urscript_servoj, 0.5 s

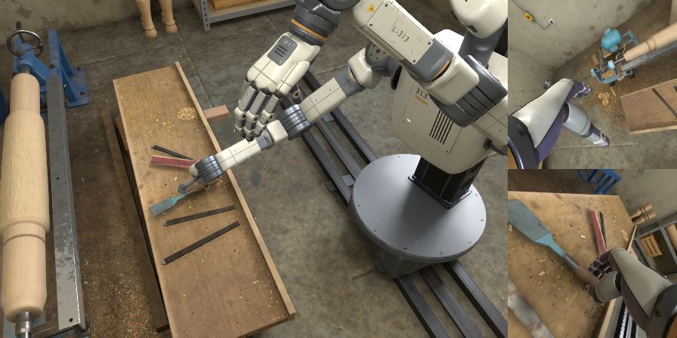R joints 40 24 -19 52 -8 -95 82, 589 -477 32, -18 -1 -98, 4 -100 0, 22, tips 17 29 124, 22 66 126, 4 65 125, -12 62 122, -28 62 109. L joints 130 -13 -75 18 78 -98 31, 624 -29 703, 0 0 -100, -100 0 0, 96, tips 15 12 123, 21 -106 124, 4 -106 125, -13 -107 122, -28 -104 102. Torso joints 262. Base. Camera 933 390 1159, -35 -55 -76, -82 57 -4
servoj([0.6969, 0.4161, -0.3292, 0.9079, -0.1356, -1.6535, 1.4390]) # right
rq_move(197) # right
set_thumb([0.017, 0.029, 0.124]) # right
set_index([0.022, 0.066, 0.126]) # right
set_middle([0.004, 0.065, 0.125]) # right
set_ring([-0.012, 0.062, 0.122]) # right
set_little([-0.028, 0.062, 0.109]) # right
servoj([2.2758, -0.2231, -1.3132, 0.3184, 1.3557, -1.7019, 0.5351]) # left
rq_move(0) # left
set_thumb([0.015, 0.012, 0.123]) # left
set_index([0.021, -0.106, 0.124]) # left
set_middle([0.004, -0.106, 0.125]) # left
set_ring([-0.013, -0.107, 0.122]) # left
set_little([-0.028, -0.104, 0.102]) # left
set_torso([0.262])
set_base([0.000, 0.000, 0.0000])

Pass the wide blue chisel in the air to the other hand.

servoj([0.5111, 0.5211, -0.2549, 1.3355, -0.0876, -1.7067, 1.5397]) # right
rq_move(238) # right
set_thumb([0.018, 0.064, 0.108]) # right
set_index([0.021, 0.046, 0.118]) # right
set_middle([0.004, 0.055, 0.121]) # right
set_ring([-0.012, 0.057, 0.120]) # right
servoj([2.2781, -0.2265, -1.3130, 0.3102, 1.3557, -1.7017, 0.5306]) # left
set_base([0.000, 0.000, -0.0004])
